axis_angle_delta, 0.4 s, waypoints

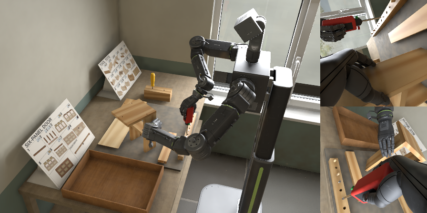R 334 33 1039, 1 0 -100, 77 64 1, 35, tips 12 16 104, 18 64 105, 2 64 105, -11 64 102, -24 65 92. L 518 167 1001, 65 -50 -57, 64 77 6, 70, tips 12 1 105, 18 -78 107, 2 -85 105, -11 -84 102, -24 -86 86. Base. Camera 96 1470 2134, 22 -78 -58, -96 -28 2

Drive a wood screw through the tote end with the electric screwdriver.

right position: 0.0 -0.1 -0.8; rotation: 0.55 0.83 -0.02 0.6; gripper: 2.2; thumb: 0.4 4.6 -2.5; index: -0.1 -2.1 -0.5; middle: 0.1 -2.3 -1.0; ring: 0.1 -0.8 -0.2; little: 0.0 0.0 0.0
left position: 0.0 -0.1 -0.1; rotation: -0.97 0.23 0.07 0.3; gripper: 5.5; thumb: 0.4 -4.6 -0.7; index: -0.3 1.9 0.1; middle: 0.2 1.6 0.0; ring: 0.2 1.1 0.1; little: 0.1 0.0 0.1
base: 0.1 0.0 0.0
